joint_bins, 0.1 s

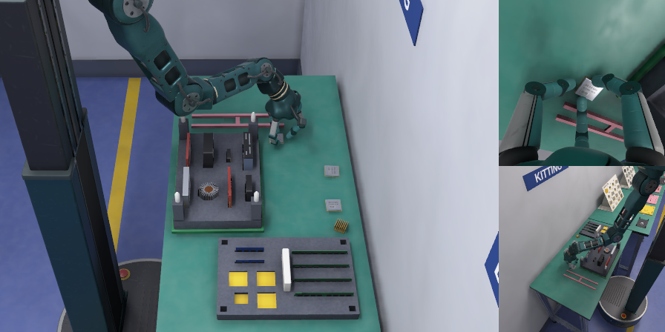R joints -42 15 69 -31 -56 -126, 432 255 16, 1 1 -100, -100 0 -1, 33, tips 0 -20 151, 24 14 152, -23 13 152. Torso joints 817. Base. Camera 317 -1189 1351, 1 70 -71, 100 0 1

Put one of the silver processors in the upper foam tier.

128 127 130 128 127 127 31 128 128 128 128 128 128 128 128 128 128 128 128 128
